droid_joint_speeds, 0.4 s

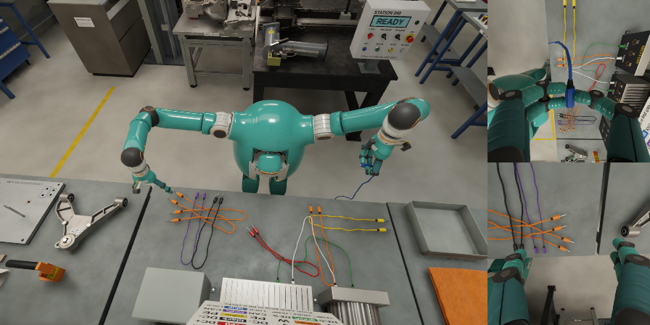R joints 6 102 21 100 -75 103 -74, 343 -503 1083, -1 0 -100, 0 -100 0, 126, tips 0 -75 146, 12 74 147, -12 74 147. L joints 162 89 -108 98 -47 115 41, 316 315 1305, 0 -2 -100, 100 -5 0, 8, tips 0 14 129, 12 -11 129, -12 -10 129. Torso joints 473. Base. Camera 825 -68 1972, -60 -5 -80, -8 100 0

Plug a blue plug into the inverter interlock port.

[0.00, 0.00, 0.00, 0.00, 0.00, 0.00, 0.00, 0.00, 0.000, 0.000, 0.000, 0.000, 0.000, 0.000, 0.000, 0.000, 0.000, 0.00, 0.00, 0.00, 0.00, 0.00, 0.00, 0.00, 1.00, 0.000, 0.000, 0.000, 0.000, 0.000, 0.000, 0.000, -0.003, 0.003, 0.000, 0.000, 0.000, 0.000]
